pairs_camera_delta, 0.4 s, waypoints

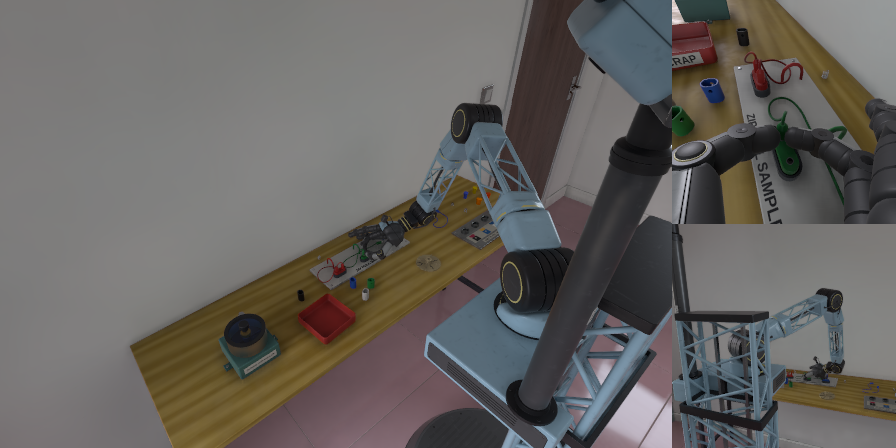R 113 111 1548, -82 57 7, -31 -54 78, 4, tips 0 -16 159, 30 95 177, 0 11 161, -30 124 157. Base. Camera 1051, -5 -81 -59

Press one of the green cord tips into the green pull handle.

position x=+0 y=+2 z=+2 rotation rx=-0.1 ry=+0.1 rz=-0.1 grip=-4 thumb thumb_x=+0 thumb_y=+14 thumb_z=-9 index index_x=+0 index_y=+0 index_z=+0 middle middle_x=+0 middle_y=-22 middle_z=-14 ring ring_x=+0 ring_y=-1 ring_z=+0 | base forward=+0 left=+0 turn_left=+0.0
